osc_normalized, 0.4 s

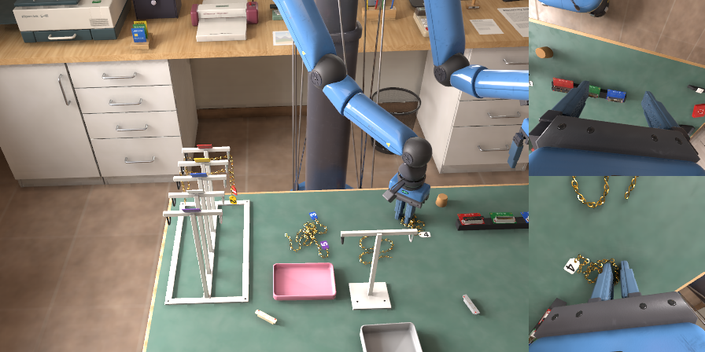R 497 105 12, 0 0 -100, -67 -74 0, 17. L 464 432 155, 0 0 -100, 0 100 0, 94. Base. Camera 1489 -307 1055, -75 3 -66, 6 100 -3

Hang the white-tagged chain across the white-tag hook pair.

[-0.003, 0.003, -0.002, 0.000, 0.000, 0.000, 0.99, 0.000, 0.000, 0.000, 0.000, 0.000, 0.000, -1.00, 0.000, 0.000, 0.000]
